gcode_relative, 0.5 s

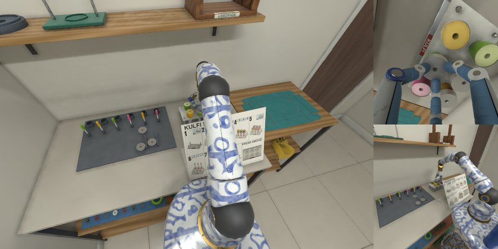R 645 -105 125, 0 -1 -100, 100 0 0, 27, tips 0 -19 147, 20 12 147, -19 11 146. Base. Head -14 50. Camera 12 133 764, 62 -15 -77, -23 -97 0

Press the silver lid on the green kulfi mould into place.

G91 G1 X-0.4 Y-0.3 Z-7.4 A0.0 B0.0 C0.0 S9.8
M100 (thumb) 0.0 2.7 0.3
M100 (index) -0.7 -1.4 0.1
M100 (middle) 3.0 -2.1 0.2
